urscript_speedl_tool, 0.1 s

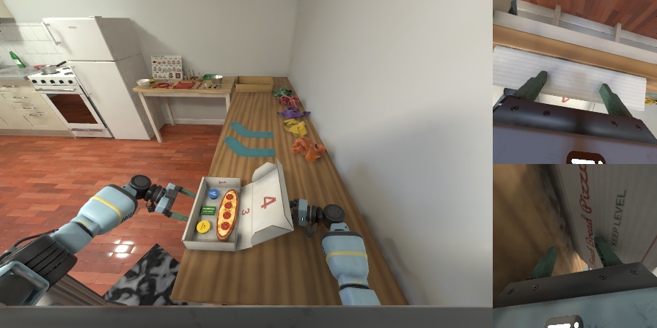R 115 573 379, -93 22 31, -22 -97 1, 71. L -231 591 400, 82 58 -3, 4 -1 100, 100. Base. Head 0 41. Camera 638, 0 66 75, 100 0 0

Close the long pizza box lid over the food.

speedl(in_tool([0.038, 0.064, 0.126, -0.43, 0.01, 0.11]), a=5) # right
rq_move(56) # right
speedl(in_tool([0.000, 0.000, 0.000, 0.00, 0.00, 0.00]), a=5) # left
rq_move(22) # left
set_base([0.000, 0.000, 0.00])
set_head([0.00, 0.00])
